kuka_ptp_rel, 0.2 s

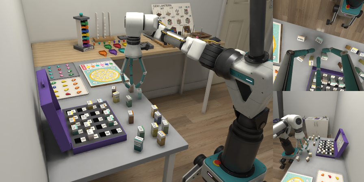R joints 135 73 -85 131 114 -106 -9, 509 -311 89, 1 0 -100, 32 95 1, 30, tips 0 -22 199, 18 11 199, -18 10 199. Torso joints 108. Base. Camera 947 534 594, -42 -76 -49, -88 47 3

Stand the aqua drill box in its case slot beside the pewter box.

PTP_REL {A1 0.15, A2 2.81, A3 1.35, A4 3.68, A5 1.53, A6 -0.74, A7 2.24}
GRIP(29.6)
